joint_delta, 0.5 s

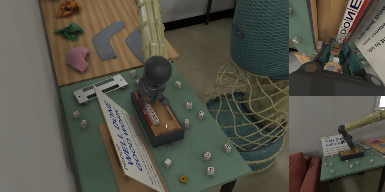R joints 108 -3 71 77 106 99 -15, 726 185 97, 1 -42 -91, 100 -1 1, 26. Torso joints 477. Camera 973 863 822, -24 -67 -70, -94 35 -2

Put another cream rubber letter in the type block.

R526505527570493488460500
